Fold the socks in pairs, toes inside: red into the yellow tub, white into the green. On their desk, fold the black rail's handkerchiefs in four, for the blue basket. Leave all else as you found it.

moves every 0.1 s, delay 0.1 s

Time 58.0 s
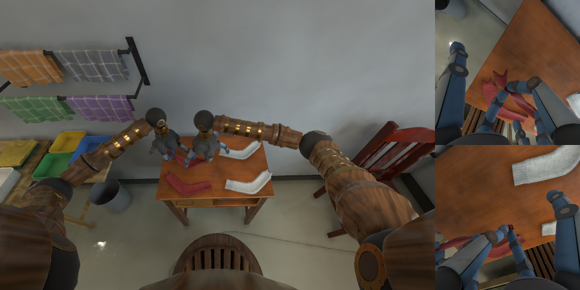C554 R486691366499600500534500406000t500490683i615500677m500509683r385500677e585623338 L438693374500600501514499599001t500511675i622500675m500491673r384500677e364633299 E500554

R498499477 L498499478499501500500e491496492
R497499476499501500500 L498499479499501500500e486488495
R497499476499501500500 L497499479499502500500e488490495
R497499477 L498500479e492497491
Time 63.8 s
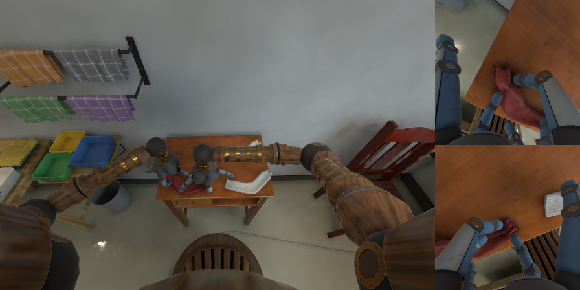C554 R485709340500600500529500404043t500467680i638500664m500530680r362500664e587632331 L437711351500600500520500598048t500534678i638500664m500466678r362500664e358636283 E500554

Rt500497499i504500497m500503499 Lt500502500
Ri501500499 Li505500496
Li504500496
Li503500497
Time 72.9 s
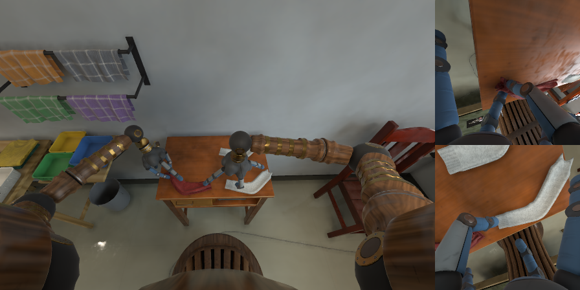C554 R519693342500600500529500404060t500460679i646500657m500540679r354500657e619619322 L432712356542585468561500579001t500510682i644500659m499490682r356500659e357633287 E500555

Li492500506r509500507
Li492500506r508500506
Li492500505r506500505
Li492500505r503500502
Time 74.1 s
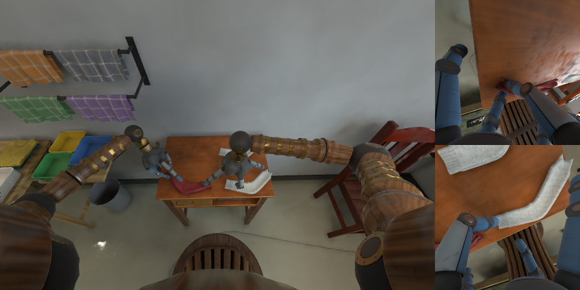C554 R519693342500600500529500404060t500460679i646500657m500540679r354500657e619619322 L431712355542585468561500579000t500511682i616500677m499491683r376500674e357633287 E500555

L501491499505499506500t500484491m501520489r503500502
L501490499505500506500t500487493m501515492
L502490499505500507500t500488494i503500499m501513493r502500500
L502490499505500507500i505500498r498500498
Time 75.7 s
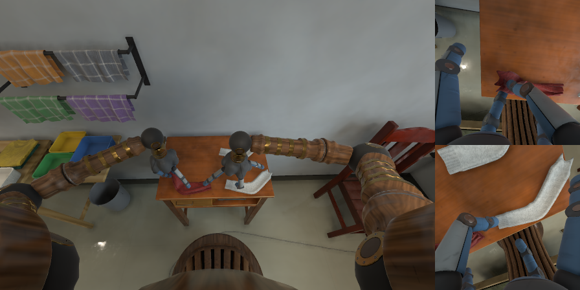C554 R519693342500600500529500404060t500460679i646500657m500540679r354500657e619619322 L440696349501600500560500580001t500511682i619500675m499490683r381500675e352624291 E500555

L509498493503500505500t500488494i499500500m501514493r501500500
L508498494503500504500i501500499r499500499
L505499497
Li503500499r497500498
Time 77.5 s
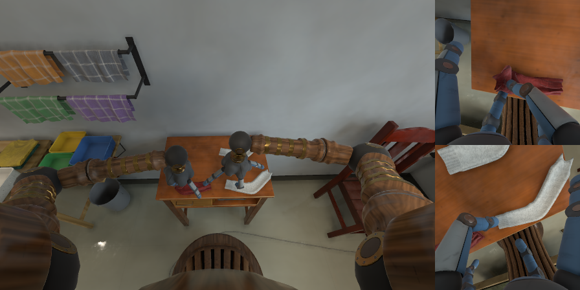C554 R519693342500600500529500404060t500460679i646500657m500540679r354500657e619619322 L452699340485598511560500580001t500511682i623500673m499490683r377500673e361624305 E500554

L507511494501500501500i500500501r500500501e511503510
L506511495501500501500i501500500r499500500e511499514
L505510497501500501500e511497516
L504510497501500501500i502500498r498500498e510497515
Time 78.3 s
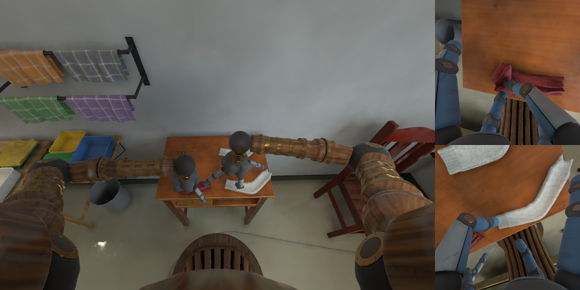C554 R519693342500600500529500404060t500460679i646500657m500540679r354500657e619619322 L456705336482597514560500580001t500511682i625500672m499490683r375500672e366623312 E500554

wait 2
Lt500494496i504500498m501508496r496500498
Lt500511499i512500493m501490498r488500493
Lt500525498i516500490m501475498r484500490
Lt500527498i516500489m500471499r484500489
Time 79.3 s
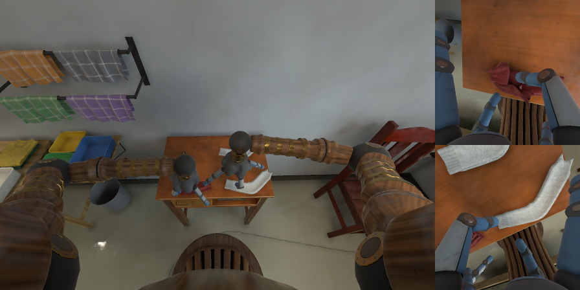C554 R519693342500600500529500404060t500460679i646500657m500540679r354500657e619619322 L456705336482597514560500580057t500539679i645500658m500462680r355500658e366623312 E500554

hold
hold
hold
hold
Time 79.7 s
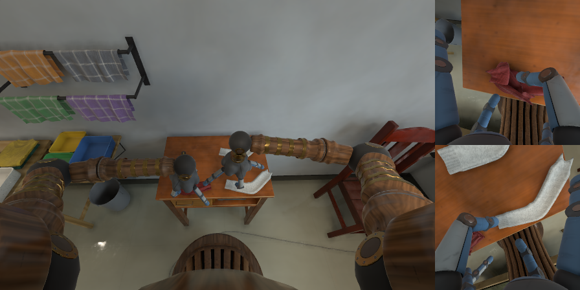C554 R519693342500600500529500404060t500460679i646500657m500540679r354500657e619619322 L456705336482597514560500580060t500540679i646500658m500460679r354500658e366623312 E500554

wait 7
L498492501498500497500
L497482502496501495500
L495478503494501493500
L494480504493500492500
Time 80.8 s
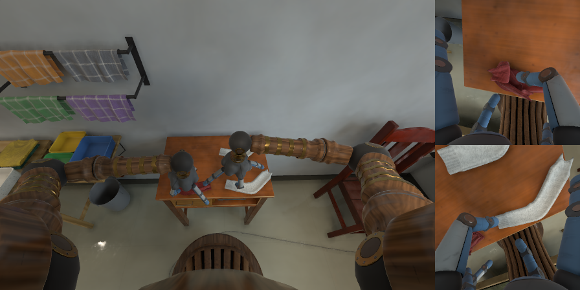C554 R519693342500600500529500404060t500460679i646500657m500540679r354500657e619619322 L456701336486598511561500580060t500540679i646500658m500460679r354500658e363621311 E500554

L492485506494500492500
L490489508495500493500
L486492511494500493500e488495487
L482493514494500493500
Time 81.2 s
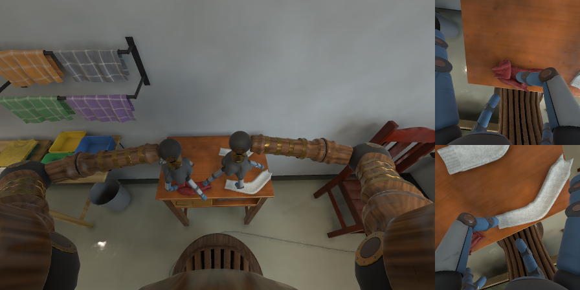C554 R519693342500600500529500404060t500460679i646500657m500540679r354500657e619619322 L454693338497600503561500579060t500540679i646500658m500460679r354500657e356617305 E500555

L478494517495499493500
L476495519495499493500
L474497520495500494500
L473498520495500494500
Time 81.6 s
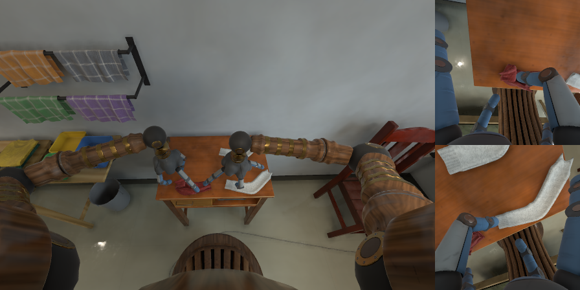C554 R519693342500600500529500404060t500460679i646500657m500540679r354500657e619619322 L446690345507600494561500580060t500540679i646500658m500460679r354500657e349613298 E500554

L474500520496500494500e494497491
L476501518497500495500e496498494
L485502511498500497500e499499499
L494501505e501500502
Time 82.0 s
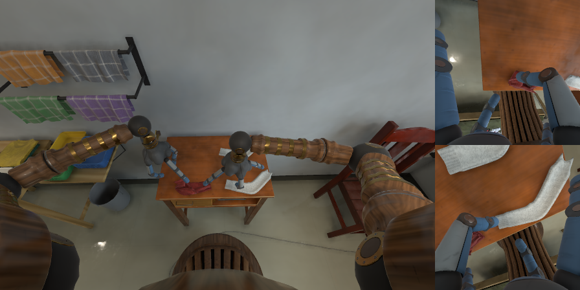C554 R519693342500600500529500404060t500460679i646500657m500540679r354500657e619619322 L435689353516598488561500579060t500540679i646500658m500460679r354500657e345611293 E500554

R499501501
hold
L499502500t500498500m500503500
R500501502 L498502499501503498500t500492500m500508500
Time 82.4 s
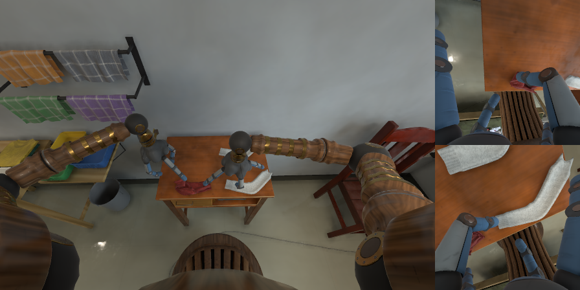C554 R519693342500600500529500404060t500460679i646500657m500540679r354500657e619619322 L434689354517598487561500579060t500540679i646500658m500460679r354500657e345611293 E500554

R502500502 L498502498502505497500t500489500m500512500
R504499503 L497502497503506496500t500488500m500511500
R504500503 L497502497503507495500t500498499i499500501m500505498r501500501
R504500503 L497503497502508494500t500499500i500500499m500502500r501500500
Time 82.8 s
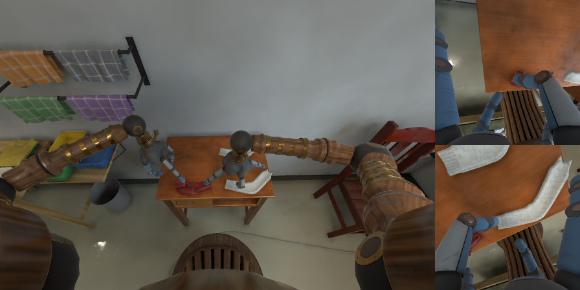C554 R521693342500600500529500404060t500460679i646500657m500540679r354500657e620619321 L434689353520597489566495575039t500529679i646500658m500470679r354500657e344611290 E500554

R505500503 L497504498502508494500t500499499i499500500m500502499
R506500503 L496504498503508494500t500493498i497500502m500507497r502500502
R507500503 L497504497503508494500t500499500i501500499m500501500r498500499
R508499503 L497504497503509494500i501500500m500501500r499500500
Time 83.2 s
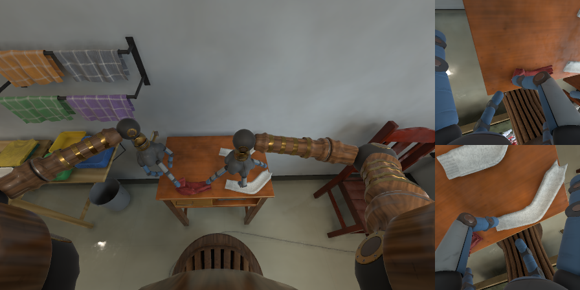C554 R523692343500600500529500404060t500460679i646500657m500540679r354500657e623618320 L433690351527596490574486566033t500526678i644500658m500474678r355500658e342612284 E500554

R509499503 L497505497504509494500t500498499i498500502m500505498r502500502
R509500504 L497505497504509493500t500501501i501500500m500499501r500500499
R510500504 L497505497503509493500t500497499i498500502m500504499r501500501
R510500504 L497506498503510493500t500494498i493500506m500507497r504500504e500507489
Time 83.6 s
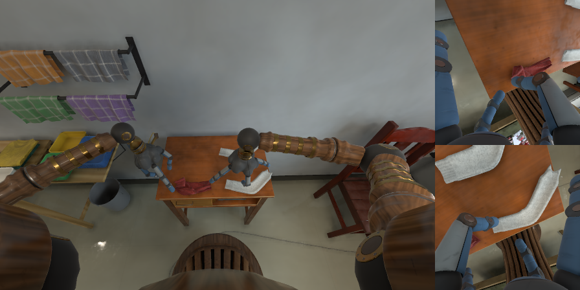C554 R527691344500600500529500404060t500460679i646500657m500540679r354500657e626616318 L432691349535593491580476554027t500525677i644500659m500478676r355500659e340613278 E500554

R511500504 L498507498504510493500t500500501i501500499m500499501r497500497
R511500504 L498508498504510493500m500495503
R512500504 L498508497503510493500
R513501504 L498508498503510493500
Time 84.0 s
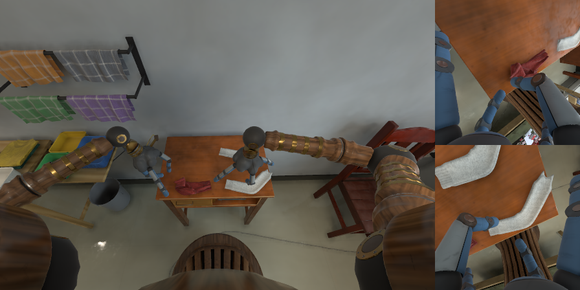C554 R532691346500600500529500404060t500460679i646500657m500540679r354500657e630614316 L432693348543590490585464540027t500524678i644500660m500478677r356500659e340616273 E500554

R513501504 L498508498504510493500
R513500504 L497508498504509493500
R513500504 L498508498503509493500
R512501504e512498487 L499509498503510493500
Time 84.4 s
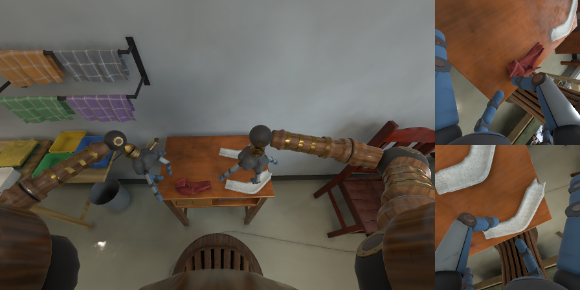C554 R539691347500600500529500404060t500460679i646500657m500540679r354500657e634612313 L432696347550586488585453524031t500525679i646500657m500475679r354500657e340618269 E500554

R513501505 L499509499503510494500
R513501504 L498509499503509494500
R513501504 L499509499504509493500
R513501504 L499510499504508494500e506511496
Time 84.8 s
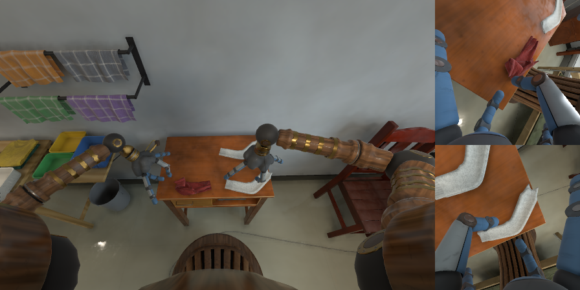C554 R545691348500600500529500404060t500460679i646500657m500540679r354500657e638611309 L432699346557581484582444509031t500525679i646500657m500475679r354500657e342621268 E500554

R514500504 L500510499504508494500
R514501504 L502511500505507494500
R514501504 L503513500505507494500
R514501504 L504513499504507495500
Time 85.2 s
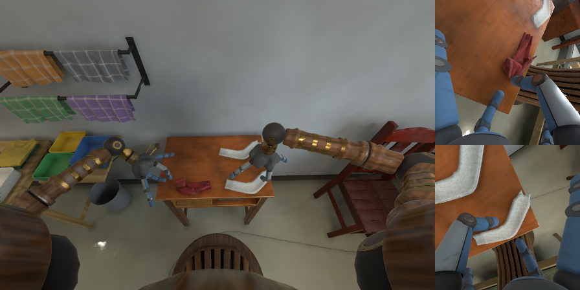C554 R551691350500600500529500404060t500460679i646500657m500540679r354500657e642609305 L432703345562576483577436495031t500525679i646500657m500475679r354500657e345626266 E500554

R514500504 L505513499504506495500
R513501503 L505512500504506495500
R512501503 L504511500503505496500
R506501502 L502508501502503497500
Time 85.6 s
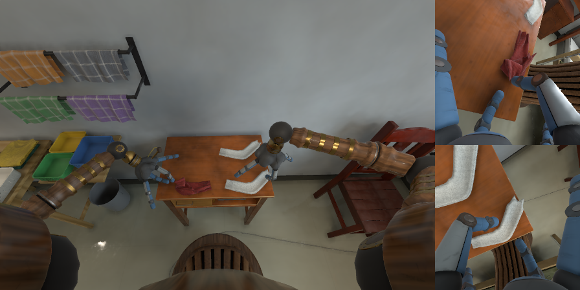C554 R558691351500600500529500404060t500460679i646500657m500540679r354500657e646606301 L435707344566572481570431483031t500525679i646500657m500475679r354500657e347630266 E500554

L500504501
R499501501
hold
hold
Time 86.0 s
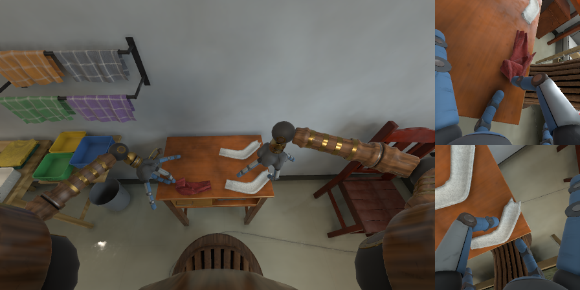C554 R559691351500600500529500404060t500460679i646500657m500540679r354500657e647606300 L436709344568571481568429480031t500525679i646500657m500475679r354500657e349632266 E500554

L502501500
L506501499
L508502499
L509502499
L509501498
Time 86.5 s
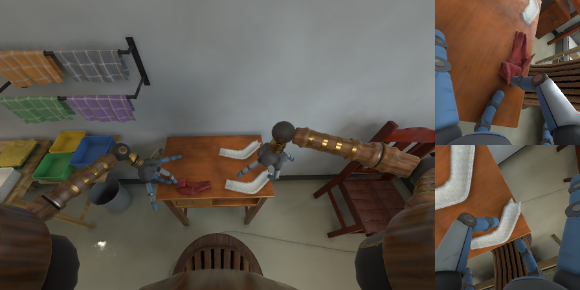C554 R559691351500600500529500404060t500460679i646500657m500540679r354500657e647606300 L438709343568571481568430480031t500525679i646500657m500475679r354500657e349632266 E500554

L509501498499500500500
L509502498e503504502
L508502498e503505501
hold
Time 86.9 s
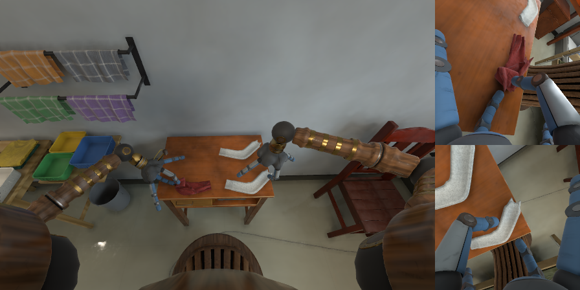C554 R559691351500600500529500404060t500460679i646500657m500540679r354500657e647606300 L443709342568571480568430481031t500525679i646500657m500475679r354500657e350633267 E500554

hold
L499501501
hold
Lt500497500m500503500
Lt500495500m500506500
Lt500495500
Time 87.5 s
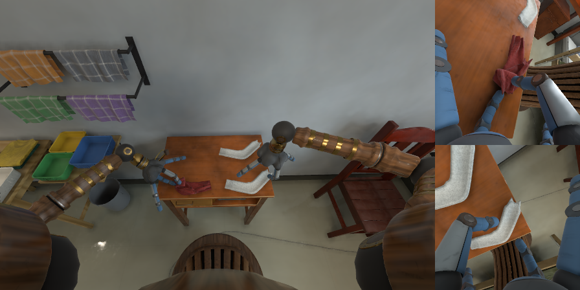C554 R559690351500600500529500404060t500460679i646500657m500540679r354500657e647605300 L444709342568571480568429481030t500525679i646500657m500475679r354500657e350634266 E500554

Lt500495500m500506500
Lt500495500m500506500
Lt500495500m500506500
Lt500495500m500507499
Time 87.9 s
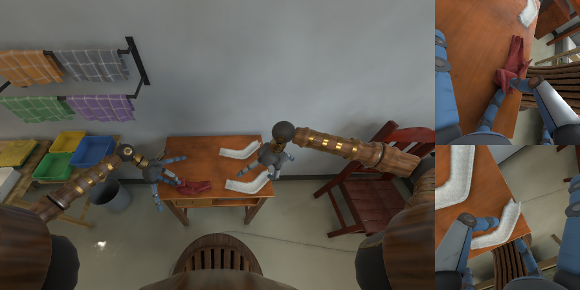C554 R559690351500600500529500404060t500460679i646500657m500540679r354500657e647605300 L444709342568571480568429481017t500518679i646500657m500482680r354500657e350634266 E500554

Lt500495500m500507499
Lt500495500m500506499
Lt500495500m500506500
Lt500495500m500506501
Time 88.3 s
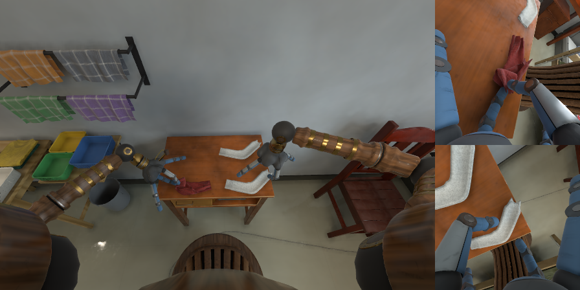C554 R559690351500600500529500404060t500460679i646500657m500540679r354500657e647605300 L444709342568571480568429481003t500512679i646500657m500489679r354500657e350634266 E500554

Lt500494500m500507502
Lt500492499m500508499
Lt500491499m500507498
Lt500491495i498500502m500513495r502500502
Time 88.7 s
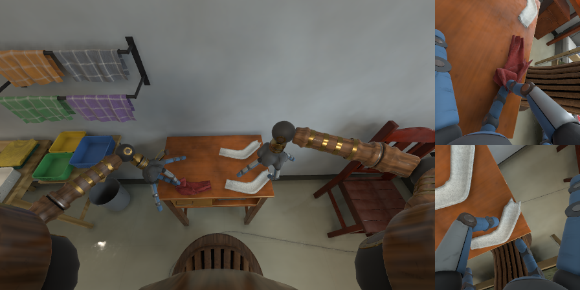C554 R559690351500600500529500404060t500460679i646500657m500540679r354500657e647605300 L444709342568571480568429481000t500510682i646500657m500491683r354500657e350634266 E500554

Lt500487491i493500506m500521490r507500506
Lt500484489m500526486r508500506
Lt500483490i492500506r508500506
Li492500506m500522488r508500506
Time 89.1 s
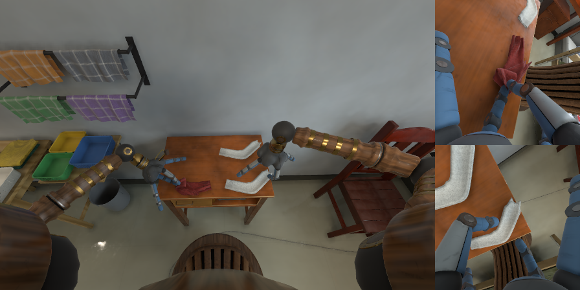C554 R559690351500600500529500404060t500460679i646500657m500540679r354500657e647605300 L444709342568571480568429481000t500511682i641500662m500493683r359500662e350634266 E500554

Li492500506r508500505
Li492500505r508500505
L500501501500500501500i492500505r508500505
L501497501501500504500i492500505r508500505
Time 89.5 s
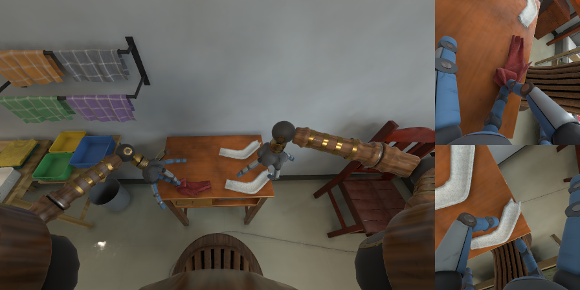C554 R559690351500600500529500404060t500460679i646500657m500540679r354500657e647605300 L444709342568571480568429481000t500511682i632500669m500493682r369500669e350634266 E500554

L503492500502500507500i492500505r508500505
L504490500503500508500i492500504r509500504
L505490500503500509500r508500504
L505490500503500510500r506500503
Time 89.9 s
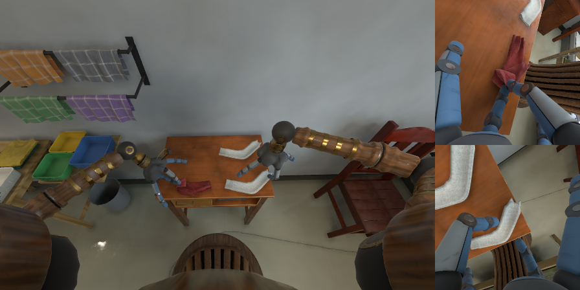C554 R559690351500600500529500404060t500460679i646500657m500540679r354500657e647605300 L445706342561577482574437479000t500511682i622500674m500493682r379500674e347630268 E500554

L505491500503500510500i496500502
L506492500503501510500
L506494499503500511500e500491518
L506495499503500511500e502493520
